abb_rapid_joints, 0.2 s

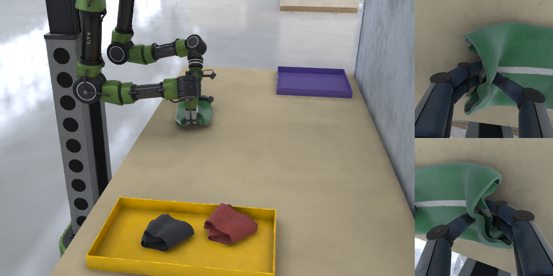R joints -4 -15 112 61 -92 97, 357 -58 830, -2 35 -94, 4 -94 -35, 2, tips 0 -13 145, 12 6 147, -12 7 145. L joints -7 -19 123 39 -93 109, 342 120 837, 0 0 -100, 11 -99 0, 7, tips 0 14 143, 12 -9 147, -12 -10 147. Torso joints 638. Base. Camera 639 -1762 1571, -12 90 -43, 99 13 0
T_ROB_R: MoveAbsJ [-3.7,-15.1,112.4,60.6,-92.5,97.0], vmax, fine, tool0;
T_ROB_R: g_MoveTo 2.3;
T_ROB_R: Set_thumb [0.0,-12.6,145.2];
T_ROB_R: Set_index [11.5,6.3,146.8];
T_ROB_R: Set_middle [-11.5,7.4,145.3];
T_ROB_L: MoveAbsJ [-6.9,-18.9,123.2,38.7,-92.6,109.2], vmax, fine, tool0;
T_ROB_L: g_MoveTo 6.6;
T_ROB_L: Set_thumb [0.0,13.9,143.2];
T_ROB_L: Set_index [11.5,-9.4,146.8];
T_ROB_L: Set_middle [-11.5,-10.1,146.6];
Set_torso [638.1];
Set_base [0.0,0.0,0.0];

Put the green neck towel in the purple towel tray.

T_ROB_R: MoveAbsJ [-10.5,-13.9,121.7,49.8,-95.1,108.5], vmax, fine, tool0;
T_ROB_R: g_MoveTo 0.0;
T_ROB_R: Set_thumb [0.0,11.4,132.8];
T_ROB_R: Set_index [11.5,-12.8,136.8];
T_ROB_R: Set_middle [-11.5,-7.8,137.7];
T_ROB_L: MoveAbsJ [-6.1,-17.8,128.2,39.2,-97.8,112.5], vmax, fine, tool0;
T_ROB_L: g_MoveTo 0.0;
T_ROB_L: Set_thumb [0.0,-5.3,134.5];
T_ROB_L: Set_index [11.5,8.9,137.4];
T_ROB_L: Set_middle [-11.5,7.7,137.9];
Set_base [-0.1,-0.1,0.0];
